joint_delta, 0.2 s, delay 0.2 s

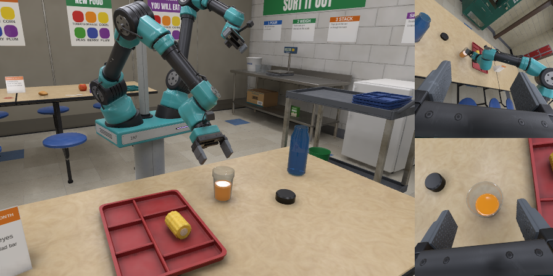R joints -10 48 97 58 -30 120, 732 -158 136, 77 -9 -63, -11 -99 0, 94. L joints 9 -17 129 78 37 109, 399 251 489, 79 -58 -22, -33 -69 64, 94. Camera 1398 -766 500, -72 62 -32, 65 76 2

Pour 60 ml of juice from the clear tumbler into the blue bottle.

R518558452462503526500
